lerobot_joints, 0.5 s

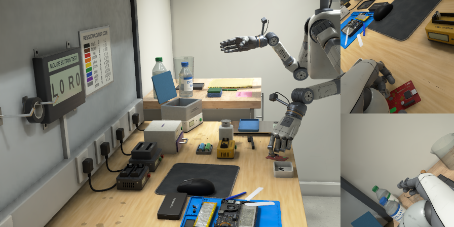R joints 8 26 -9 142 16 -58 102, 462 -92 326, 56 81 -15, 82 -57 1, 96, tips 15 -12 123, 21 106 124, 4 106 125, -13 107 122, -28 104 102. L joints -32 47 44 78 46 -50 29, 261 631 16, 12 -9 -99, -49 -87 2, 32, tips 15 -14 111, 15 -79 111, 6 -43 73, -10 -40 65, -22 -39 59. Torso joints 574. Camera 310 2195 563, 20 -95 -24, -98 -19 -5
{"right_j1.pos": 8.3, "right_j2.pos": 26.3, "right_j3.pos": -8.8, "right_j4.pos": 141.6, "right_j5.pos": 16.5, "right_j6.pos": -57.8, "right_j7.pos": 101.8, "right_grip.pos": 100, "right_thumb_x.pos": 14.9, "right_thumb_y.pos": -12.0, "right_thumb_z.pos": 123.1, "right_index_x.pos": 21.1, "right_index_y.pos": 105.6, "right_index_z.pos": 124.2, "right_middle_x.pos": 3.9, "right_middle_y.pos": 106.3, "right_middle_z.pos": 125.3, "right_ring_x.pos": -12.5, "right_ring_y.pos": 106.7, "right_ring_z.pos": 121.6, "right_little_x.pos": -28.1, "right_little_y.pos": 104.3, "right_little_z.pos": 102.2, "left_j1.pos": -32.2, "left_j2.pos": 46.9, "left_j3.pos": 43.9, "left_j4.pos": 77.9, "left_j5.pos": 46.1, "left_j6.pos": -49.5, "left_j7.pos": 29.1, "left_grip.pos": 34, "left_thumb_x.pos": 14.9, "left_thumb_y.pos": -14.0, "left_thumb_z.pos": 111.0, "left_index_x.pos": 15.2, "left_index_y.pos": -79.4, "left_index_z.pos": 111.3, "left_middle_x.pos": 6.3, "left_middle_y.pos": -43.2, "left_middle_z.pos": 73.2, "left_ring_x.pos": -9.9, "left_ring_y.pos": -40.2, "left_ring_z.pos": 65.0, "left_little_x.pos": -21.6, "left_little_y.pos": -38.8, "left_little_z.pos": 58.9, "t1.pos": 574.1}

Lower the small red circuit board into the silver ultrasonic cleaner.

{"right_j1.pos": 8.5, "right_j2.pos": 26.1, "right_j3.pos": -9.1, "right_j4.pos": 141.5, "right_j5.pos": 16.3, "right_j6.pos": -57.9, "right_j7.pos": 101.8, "right_grip.pos": 100, "right_thumb_x.pos": 14.9, "right_thumb_y.pos": -12.0, "right_thumb_z.pos": 123.1, "right_index_x.pos": 21.1, "right_index_y.pos": 105.6, "right_index_z.pos": 124.3, "right_middle_x.pos": 3.9, "right_middle_y.pos": 106.3, "right_middle_z.pos": 125.3, "right_ring_x.pos": -12.6, "right_ring_y.pos": 106.7, "right_ring_z.pos": 121.6, "right_little_x.pos": -28.2, "right_little_y.pos": 104.3, "right_little_z.pos": 102.2, "left_j1.pos": -30.4, "left_j2.pos": 46.9, "left_j3.pos": 40.2, "left_j4.pos": 74.1, "left_j5.pos": 46.5, "left_j6.pos": -45.7, "left_j7.pos": 28.2, "left_grip.pos": 35, "left_thumb_x.pos": 14.9, "left_thumb_y.pos": -12.4, "left_thumb_z.pos": 110.6, "left_index_x.pos": 15.5, "left_index_y.pos": -80.5, "left_index_z.pos": 111.5, "left_middle_x.pos": 6.3, "left_middle_y.pos": -43.3, "left_middle_z.pos": 74.2, "left_ring_x.pos": -9.9, "left_ring_y.pos": -40.5, "left_ring_z.pos": 65.9, "left_little_x.pos": -21.4, "left_little_y.pos": -38.7, "left_little_z.pos": 59.7, "t1.pos": 574.2}
